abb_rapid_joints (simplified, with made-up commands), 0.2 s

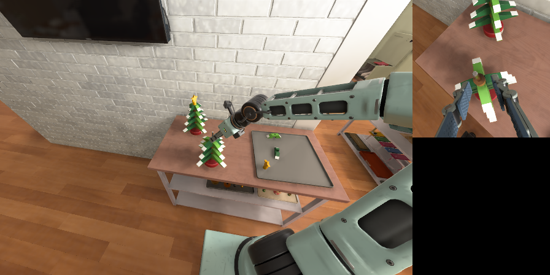R joints 63 38 90 128 132 -28 4, 472 168 221, 35 41 -84, 77 -64 1, 42. Torso joints 308. Base. Camera 0 147 687, 70 11 -71, 15 -99 0
MoveAbsJ [63.5,38.1,89.6,128.3,131.7,-27.6,4.4], v10, fine, tool0;
g_MoveTo 42.2;
Set_torso [308.5];
Set_base [0.0,0.0,0.0];

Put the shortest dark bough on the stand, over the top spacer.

MoveAbsJ [71.7,41.3,94.9,127.8,133.1,-32.3,0.6], v300, fine, tool0;
Set_base [-0.1,0.2,0.0];
